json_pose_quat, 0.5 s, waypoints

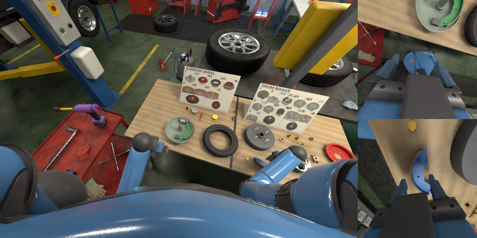R 307 -558 54, -1 0 -100, 96 -27 0, 59. L 333 123 220, 25 -9 -96, -19 -98 5, 94. Base. Camera 99 3 892, 53 2 -85, 3 -100 0
{"right": {"position": [0.307, -0.558, 0.054], "rotation": [0.001, -0.796, -0.605, 0.003], "gripper": 0.059}, "left": {"position": [0.333, 0.123, 0.220], "rotation": [0.035, 0.987, -0.092, 0.128], "gripper": 0.094}, "base": [0.000, 0.000, 0.000]}

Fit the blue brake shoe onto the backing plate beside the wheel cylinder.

{"right": {"position": [0.306, -0.559, 0.021], "rotation": [0.001, -0.796, -0.605, -0.003]}}
